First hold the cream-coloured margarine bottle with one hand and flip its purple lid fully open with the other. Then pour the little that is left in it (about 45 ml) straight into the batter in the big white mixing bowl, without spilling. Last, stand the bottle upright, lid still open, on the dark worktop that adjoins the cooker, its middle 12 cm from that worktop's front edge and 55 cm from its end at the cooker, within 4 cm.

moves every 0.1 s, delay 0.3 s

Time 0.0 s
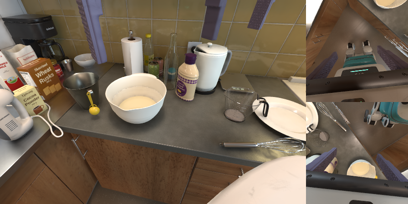C539 R535516320500600500416500445128e592478282 L467516279500600500584500555128e428469218

hold
R500502502501503501500e503503503
R501505506502508502496e507508507
R502511512503515504500e511511506
R503517519505523506491
R504521524506531509500
R505524528507537511487
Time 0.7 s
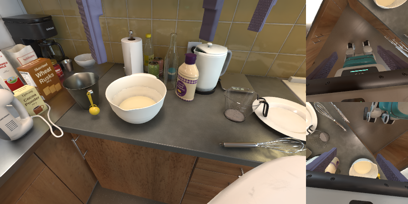C539 R535519323497600503410498456128e595481284 L467516279500600500584500555128e428469218

R506526531507540513500
R506527532506540515495e519515490
R505527532504539517500
R505526531503539518495
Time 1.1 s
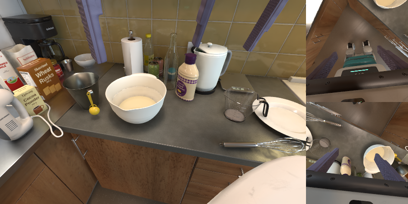C539 R537529335486598517401485508115e603487281 L467516279500600500584500555128e428469218

R506526532502538519500
R506525532502537521497e512512489
R505525531501536523500e510509488
R506525530499536524500e508506489
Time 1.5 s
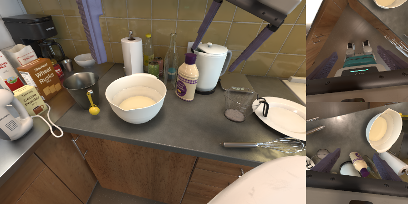C539 R539541349475591533430459559105e611494278 L467516279500600500584500555128e428469218

R506525531498534526500e505504492
R506525532498533527496
R506525531496532529500
R507524530495530530500
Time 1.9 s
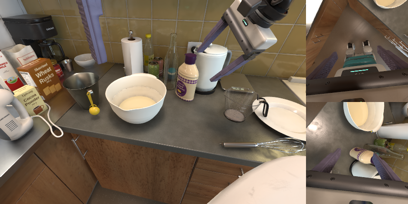C539 R542552363465580549488445582102e614498273 L467516279500600500584500555128e428469218

R507524531495529532500
R507525531494528533500
R507523529494524531500
R507520526495521527500
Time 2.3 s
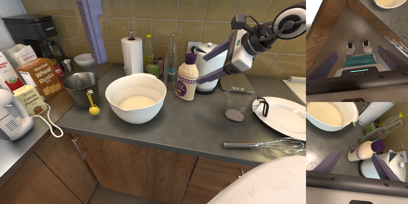C539 R544563377457566562549460577098e614498275 L467516279500600500584500555128e428469218

R506515520496516521500
R503509513497510514500
R503504508499506508500
hold
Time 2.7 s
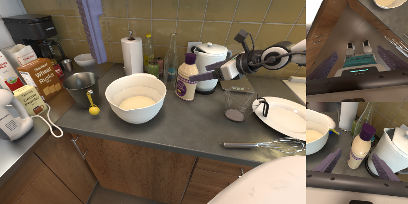C539 R547572387453553571581493559098e610497284 L467516279500600500584500555128e428469218

hold
R500500499500500500500
hold
R500500500
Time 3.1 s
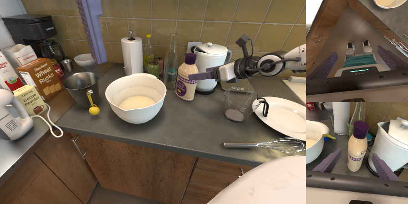C539 R547573389453550573584500555098e609497286 L467516279500600500584500555128e428469218

R498502502
R496504505500500500497
R494509510
R491513515500501500500
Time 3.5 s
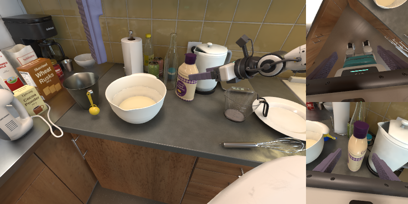C539 R547574390453550573584500555098e609497287 L467516279500600500584500555128e428469218

R488519519
R486522522500501500500
R486522523500501500495
R486520522500501500500
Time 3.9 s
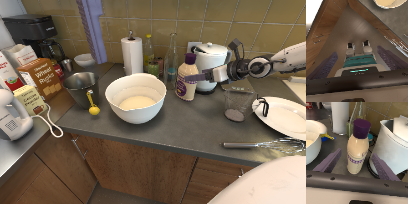C539 R543580396453550573584500554095e603497297 L467516279500600500584500555128e428469218

R488516519501501500500
R491512514
R494508510
R496505507
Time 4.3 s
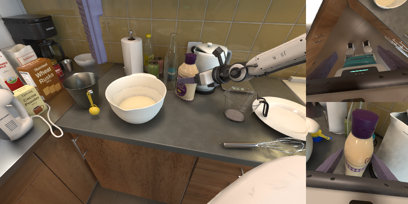C539 R537589405455550574585500553090e596503309 L467516279500600500584500555128e428469218

R498503503
hold
R500500500
R500500500500500500492
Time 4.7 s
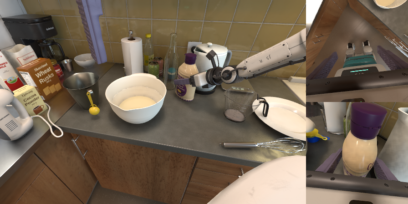C539 R535591408455550574585500552090e594505312 L467516279500600500584500555128e428469218

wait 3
R500500500500500500492
R500500500500500500492
R500500500500500500492
R500500500500500500492
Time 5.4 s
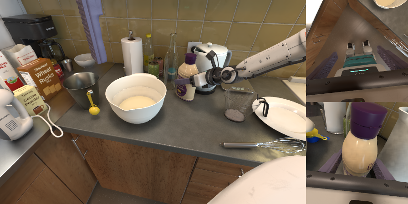C539 R535591409455550574585500552079e594505312 L467516279500600500584500555128e428469218

hold
R500500500500500500492
R500499500
R500495499
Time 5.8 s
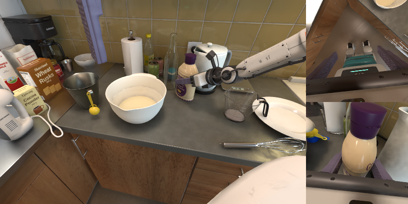C539 R535591409455550574585500552072e594505312 L467516279500600500584500555128e428469218

R501489499
R501482498
R502478497
R501482498
R501488499
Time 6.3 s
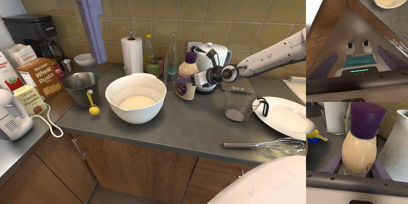C539 R536588408455550574585500552072e594503310 L467516279500600500584500555128e428469218

hold
R500498500
hold
hold
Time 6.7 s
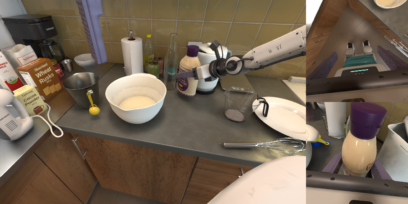C539 R536581407455550574585500552072e596500307 L467516279500600500584500555128e428469218

R499498494500498500500 L502502503502500497493
R497495488499496500500 L506505506503500494475
R494492478499492499500 L510508511506500490500
R492489470499489499500 L513511515508501487460
R491488466499488499500 L515512516509501485472
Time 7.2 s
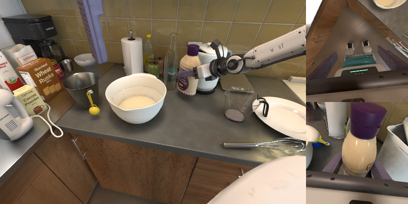C539 R536581405453550573584500554072e598501305 L468516280503600502584496555128e426470218

R490489465499487499500e532528474 L515512517510501484500e475510494
R488489463499486499500e526524476 L515512519510500483475e473512494
R486486456499483499500e521519476 L518513521512500480500e469516496
R486484451498481499500 L520514523513501478470e466521498
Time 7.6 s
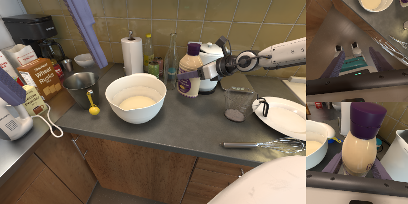C539 R533576393443552564575499567072e612509294 L474521286523596513581474552077e416474216

R486484448498481499500 L520514523514501478500e467526501
R486487449499480499500 L520514524514501477477e468530505
R485492448499479500500 L520513524514501477500
R484496448499478501500 L519512524514500478493
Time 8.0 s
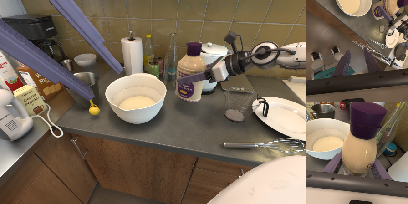C539 R527570373430554547556500583072e620516283 L482528296550581529569442544026e402483216

R483500447500477502500 L519512523514500478500
R482503449500477503500 L518511523514500478500
R484504456500479503500 L517511522514500478500
R488504464500483503500 L518510521512500480500
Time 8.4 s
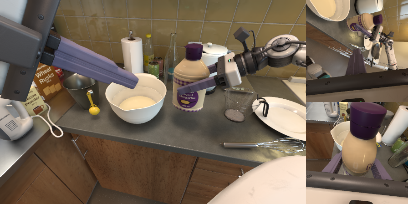C539 R520567350419554523527500596072e623521278 L491533306573553543545415528000e391499222

R492503474500488502500 L520508521510500484500
R496501484500493501500 L522505519507500489500
R498500493 L521504516504500494500
L519502512502500497500
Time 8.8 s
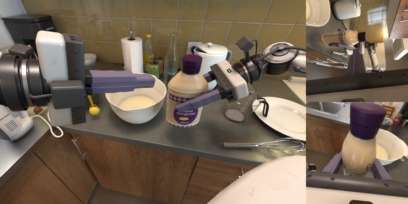C539 R514568332414550499499500600072e624525279 L499538316585519549516402510000e386526234

L514501508
L508501505
hold
hold
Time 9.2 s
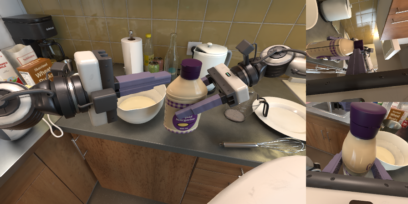C539 R513569330413550496495500600072e624525279 L508539322586509550508400504000e391533242

hold
hold
L506499503
L511498507
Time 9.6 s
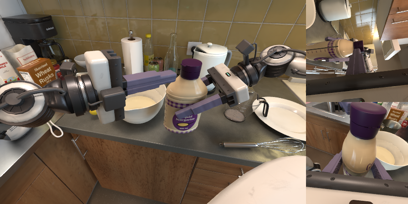C539 R513569330413550496495500600072e624525279 L509539323586509550508400504000e392533243

L514499508
L512499507
R500500500 L508498505
L505496503
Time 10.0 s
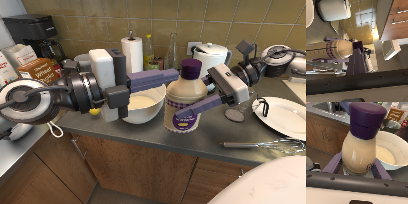C539 R513569330413550496495500600072e624525279 L512539325586509550508400504000e395532246

L502491501
L501485500
L501481500
L502477501
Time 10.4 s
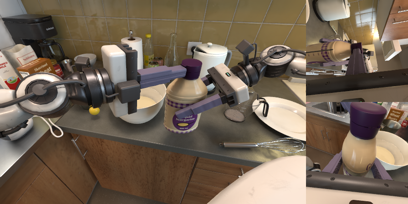C539 R513569330413549496495500600072e624525279 L515538327586509550508400504000e397529248

L507482504
L513488507
L517489510
L519492511
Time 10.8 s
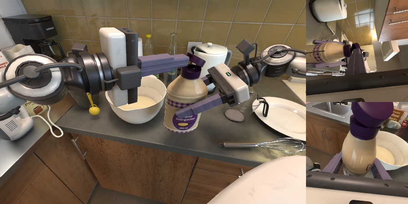C539 R513569330413550496495500600072e624525279 L516530328586509550508400504000e399523248

L521497512
L522501512
L520506511
L517510510
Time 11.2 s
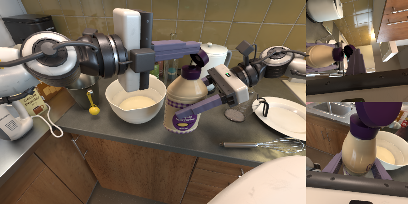C539 R513569330413549495495501600072e624526279 L524525332586508550507400504000e407520253

L513513508
L509515506
L505513503
L501509501
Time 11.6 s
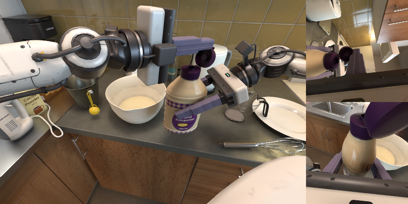C539 R513569330414550496495500600072e624525279 L532526337586508550507400504000e414521258

L497499499
L492491496
L484483491
L479480487
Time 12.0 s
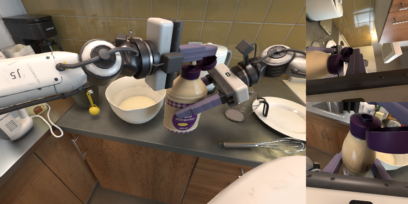C539 R513569330413550496495500600072e624525279 L534530338586508550507400504000e415523259

L485487491
L495496497
hold
hold
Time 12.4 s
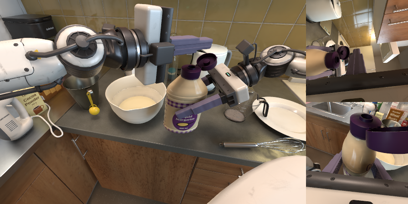C539 R513569330413550496495500600072e624525279 L527523334586508551507400504000e409518254

L495500497
L490500494
L481500489
L473500484
